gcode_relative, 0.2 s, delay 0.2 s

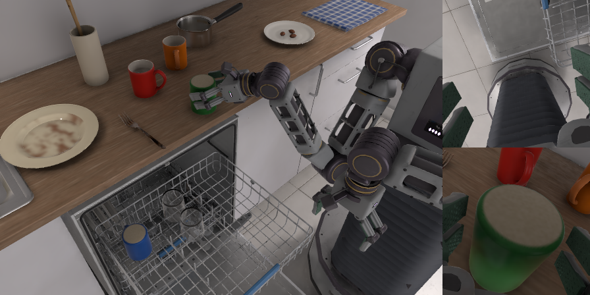R 467 -588 412, 32 -85 -41, -93 -37 4, 103. L 504 -58 342, 0 0 -100, 0 -100 0, 112. Camera 997 87 1021, -47 -53 -70, -75 67 0

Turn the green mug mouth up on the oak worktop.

T1 G91 G1 X0.5 Y-2.2 Z-7.2 A-8.5 B-3.5 C-6.3 S103.4
